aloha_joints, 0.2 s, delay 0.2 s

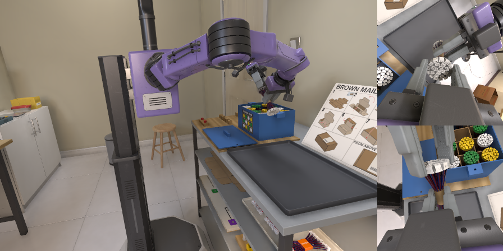R joints 124 65 50 105 -17 -67 -54, 492 -193 227, 1 71 -71, 100 -2 0, 17. L joints 103 17 82 87 -41 -54 27, 493 -146 271, -2 -70 -71, -72 -49 50, 47. Torso joints 758. Base. Camera -6 -997 407, 18 94 -29, 97 -21 -7
[1.796, 0.294, 1.431, 1.518, -0.719, -0.941, 0.480, 0.50, 2.156, 1.135, 0.881, 1.830, -0.299, -1.176, -0.938, 0.18, 0.758, 0.000, 0.000, 0.000]

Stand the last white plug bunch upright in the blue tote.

[1.796, 0.293, 1.431, 1.517, -0.719, -0.941, 0.480, 0.38, 2.158, 1.136, 0.881, 1.832, -0.299, -1.175, -0.935, 0.47, 0.758, 0.000, 0.000, 0.000]
